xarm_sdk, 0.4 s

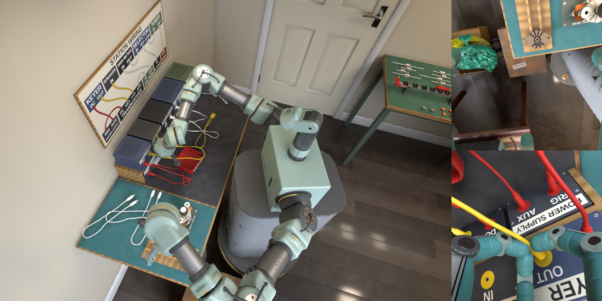R 573 -189 120, 46 -18 -87, 88 22 42, 3, tips 0 -6 131, 13 5 133, -8 2 130. L 457 282 310, 0 0 -100, 0 -100 0, 142, tips 0 82 147, 71 -41 147, -71 -41 147. Base. Camera 352 508 1190, -8 -55 -83, -100 6 5
right.set_servo_cartesian([573.4, -188.9, 119.8, 154.2, 14.9, 97.1])
right.set_gripper_position(17)
right.move_thumb(0.0, -6.0, 131.4)
right.move_index(12.8, 5.2, 133.2)
right.move_middle(-8.0, 2.3, 130.2)
left.set_servo_cartesian([457.4, 282.5, 310.1, 179.9, 0.1, 0.1])
left.set_gripper_position(850)
left.move_thumb(0.0, 82.0, 146.6)
left.move_index(71.1, -41.0, 146.5)
left.move_middle(-71.1, -41.0, 146.5)
base.move(0.0, 0.0, 0.0)

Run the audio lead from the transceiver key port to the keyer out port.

right.set_servo_cartesian([581.7, -193.0, 120.9, 153.5, 15.5, 96.6])
right.set_gripper_position(113)
right.move_thumb(0.0, 14.9, 112.5)
right.move_index(-16.2, -9.4, 101.0)
right.move_middle(16.9, -9.6, 104.1)
left.set_servo_cartesian([457.8, 282.5, 309.9, 179.9, 0.1, 0.1])
base.move(0.3, -0.1, 0.0)
